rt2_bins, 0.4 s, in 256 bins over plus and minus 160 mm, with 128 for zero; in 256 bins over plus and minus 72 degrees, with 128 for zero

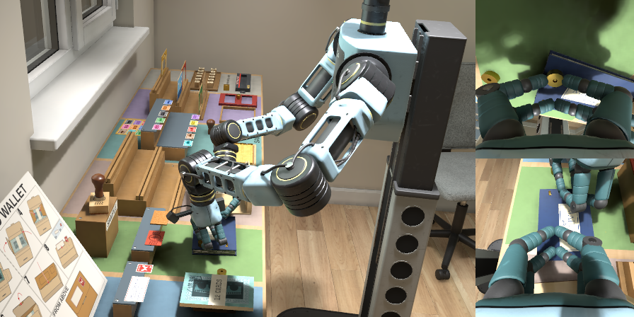R 372 139 44, -11 70 -71, 99 15 0, 0, tips 18 -6 130, 19 7 130, -19 8 130, -19 -5 130. L 384 251 13, -16 -8 -98, 47 -88 -1, 15, tips 19 16 107, 19 -16 108, -19 -7 103, -19 6 103. Base. Camera 207 1393 795, 10 -90 -42, -99 -13 6

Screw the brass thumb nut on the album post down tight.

0 128 128 128 128 128 128 255 128 128 128 128 128 128 128 128 128 128 128 128 130 142 128 128 127 42 254 128 128 128 128 128 128 128 127 129 128 129 130 128 128 128
